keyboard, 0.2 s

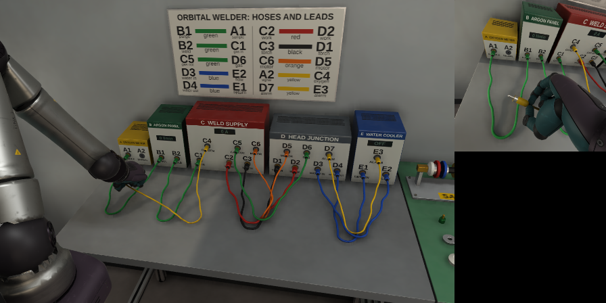R -347 674 912, -34 91 24, 57 -1 82, 0, tips 17 37 106, 19 53 108, 7 45 65, -10 43 57, -22 41 52. Base. Camera 761, -3 53 85, 100 5 0

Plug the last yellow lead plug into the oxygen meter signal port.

> a4 w46 e18 thumb 0 0 -1 index 0 -1 -1 ring 0 0 -1
